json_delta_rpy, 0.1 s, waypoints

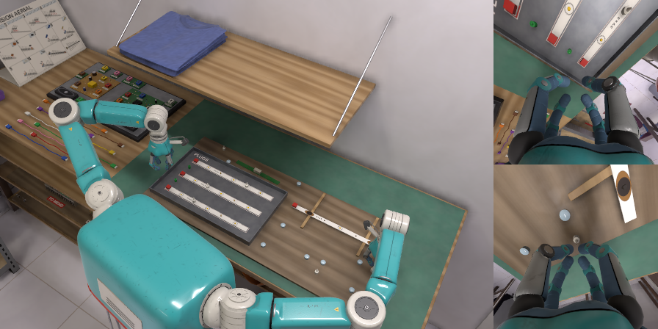R 531 -450 882, 0 0 -100, 41 -91 0, 14, tips 0 -14 123, 14 0 123, 0 14 123, -14 0 123. L 335 334 945, -1 0 -100, 0 -100 0, 29, tips 0 21 123, 21 0 123, 0 -21 123, -21 0 123. Base. Camera -349 -623 2116, 54 45 -71, 66 -75 3

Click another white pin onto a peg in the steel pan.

{"right": {"position": {"x": 1.7, "y": 5.3, "z": -17.0}, "rotation": {"roll": 0.0, "pitch": -0.1, "yaw": 0.5}, "thumb": {"thumb_x": 0.0, "thumb_y": -0.1, "thumb_z": 0.0}, "index": {"index_x": 0.4, "index_y": 0.0, "index_z": 0.5}, "middle": {"middle_x": 0.0, "middle_y": 0.1, "middle_z": 0.0}, "ring": {"ring_x": -0.1, "ring_y": 0.0, "ring_z": 0.0}}, "left": {"position": {"x": 0.2, "y": 0.0, "z": -0.1}, "rotation": {"roll": 0.0, "pitch": -0.4, "yaw": 0.0}, "thumb": {"thumb_x": 0.0, "thumb_y": -0.6, "thumb_z": -0.1}, "index": {"index_x": 0.0, "index_y": 0.0, "index_z": 0.5}, "middle": {"middle_x": 0.0, "middle_y": 0.0, "middle_z": 0.5}, "ring": {"ring_x": 0.0, "ring_y": 0.0, "ring_z": 0.5}}, "base": {"forward": 0.1, "left": 0.1, "turn_left": -0.1}}
